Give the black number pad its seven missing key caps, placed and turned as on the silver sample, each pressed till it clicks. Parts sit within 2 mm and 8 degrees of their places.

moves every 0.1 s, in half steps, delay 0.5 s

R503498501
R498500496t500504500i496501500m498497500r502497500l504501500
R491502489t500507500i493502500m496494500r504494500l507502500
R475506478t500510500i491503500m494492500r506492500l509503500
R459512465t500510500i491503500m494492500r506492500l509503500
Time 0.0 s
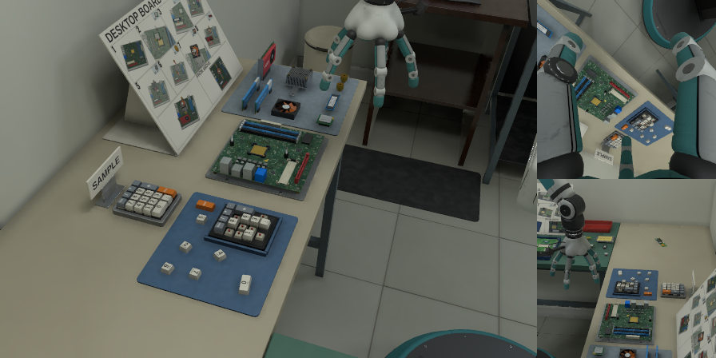C540 R551628482500600500452500412158t500410647i585472647m553573647r447573647l415472647e609494438

R446518454500498500500t500509500i490503500m494492500r506492500l510503500
R437522444t500506500i490504500m494491500r506491500l510504500
R433524439t500505500i490504500m494491500r506491500l510504500
R432526438t500505500i490504500m494491500r506491500l510504500
R431526440499498503500t500506500i490503500m493491500r507491500l510503500
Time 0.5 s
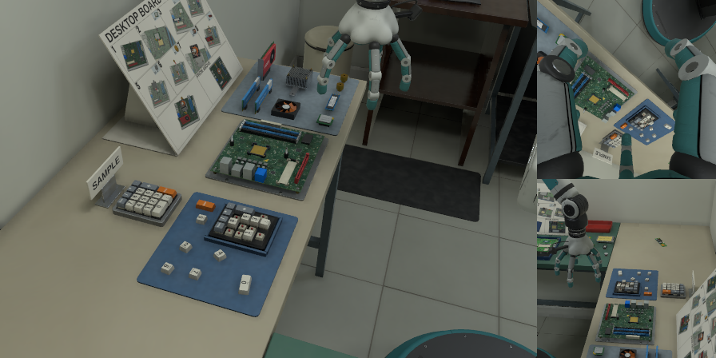C540 R547629479500600500452500412146t500419647i577475647m548565647r452565647l423475647e607494438

R431526440t500507500i489503500m493491500r507491500l511503500
R431526440499498503500t500508500i489503500m493491500r507491500l511503500
R431526440t500509500i489503500m493491500r507491500l511503500
R432526442t500509500i489504500m493491500r507491500l511504500
R432526442500498500500t500509500i489504500m493491500r507491500l511504500
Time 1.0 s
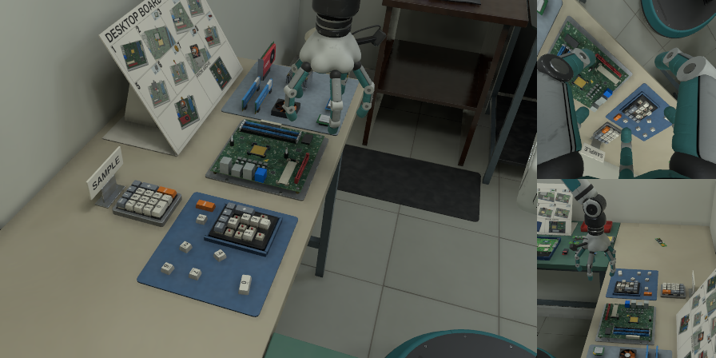C540 R529636463501600500453501412118t500430647i562480647m539553647r461553647l438480647e595499436

R431526440t500509500i489504500m493490500r507490500l511504500
R431526440499498503500t500510500i489504500m493490500r507490500l511504500
R433526439t500510500i489504500m493490500r507490500l511504500
R434524441t500511500i494502500m497495500r503495500l506502500
R432524442t500511499i494502499m496495499r504495499l506502499
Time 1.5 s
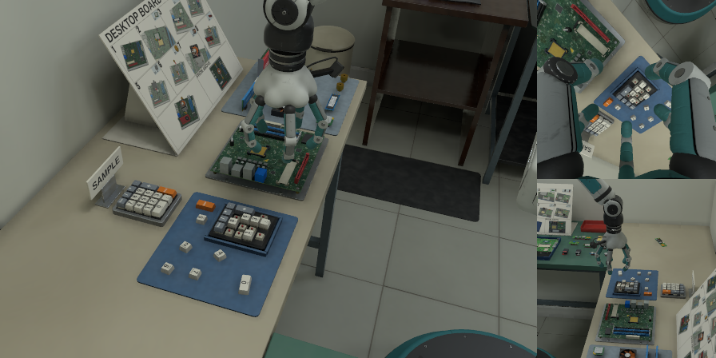C540 R510643447500600500454501411087t500442647i546485647m528539647r472539647l454485647e581507432

R431526440498498501500t500511499
R431526440t500503499i498500499m499498499r501498499l502500499
R431526440501498502500t500508497i486504495m492488495r508488495l514504495
R432526442t500501500i499500500m500499500r500499500l501500500
R435526443t500503501
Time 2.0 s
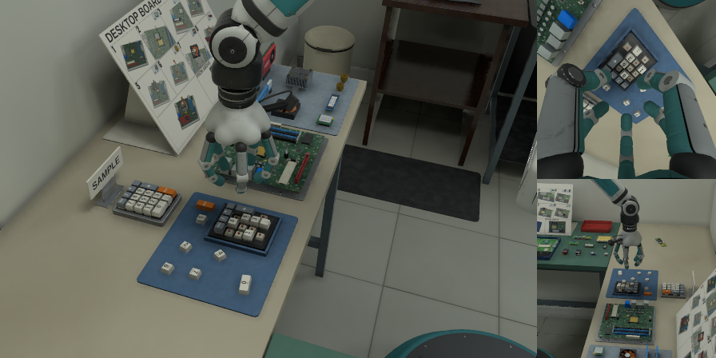C540 R490651431500600500455501410057t500458647i533490647m520527647r480527647l467490647e568519425

R445526452499498503500
R458526462i501500501m501501501r499501501l499500501
R475524476t500511496i484505493m490487493r510487493l516505493
R489524489t500501500i501500500m500501500r500501500l499500500
R498524496t500500501
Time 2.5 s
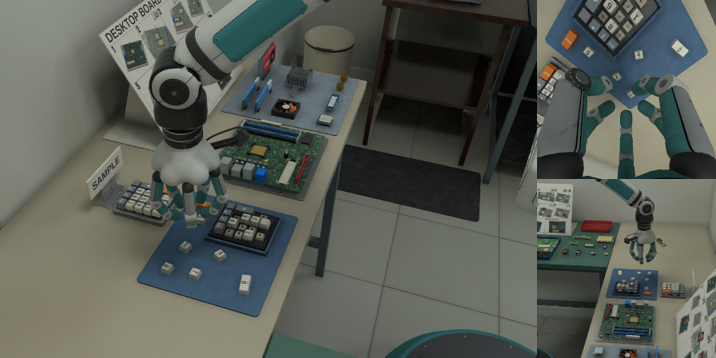C540 R471659414501600501457501410040t500467645i525492645m515520645r485520645l475492645e557536417

R502526499t500496502
R503526501
R503524501i501499501
R503522501l500500501
R503516501
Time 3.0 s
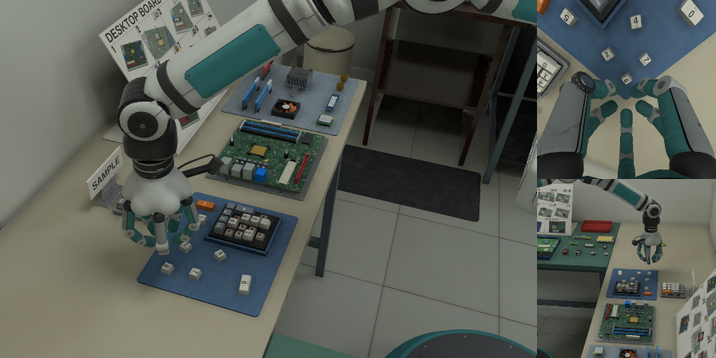C540 R462666407500600500458500409033t500473645i522493644m513519644r486519644l478493644e551551413

R503512501
R503506501
R503502501
hold
hold
